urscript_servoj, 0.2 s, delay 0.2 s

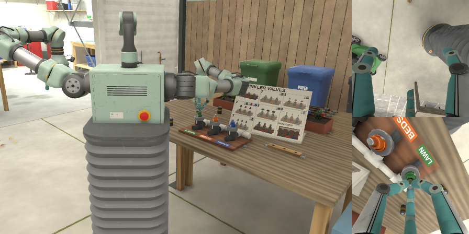R joints 76 55 -67 98 -142 129 111, 497 -339 152, 0 0 -100, 43 90 0, 7, tips 0 -12 146, 9 5 146, -10 6 146. L joints -10 116 26 121 -95 108 -86, 334 386 313, 0 0 -100, 0 -100 0, 142, tips 0 82 147, 71 -41 147, -71 -41 147. Torso joints 401. Base. Camera -1133 -149 644, 95 -3 -32, -3 -100 2
servoj([1.3337, 0.9513, -1.1697, 1.7157, -2.4828, 2.2470, 1.9347]) # right
rq_move(243) # right
set_thumb([0.000, -0.012, 0.146]) # right
set_index([0.009, 0.005, 0.146]) # right
set_middle([-0.010, 0.006, 0.146]) # right
servoj([-0.1661, 2.0278, 0.4471, 2.1064, -1.6540, 1.8779, -1.4984]) # left
rq_move(0) # left
set_thumb([0.000, 0.082, 0.147]) # left
set_index([0.071, -0.041, 0.147]) # left
set_middle([-0.071, -0.041, 0.147]) # left
set_torso([0.401])
set_base([0.000, 0.000, 0.0000])

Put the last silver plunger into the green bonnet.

servoj([1.3002, 0.9505, -1.1619, 1.7169, -2.4864, 2.2177, 1.9494]) # right
rq_move(255) # right
set_thumb([0.000, -0.001, 0.141]) # right
set_index([-0.003, -0.002, 0.138]) # right
set_middle([0.003, -0.002, 0.138]) # right
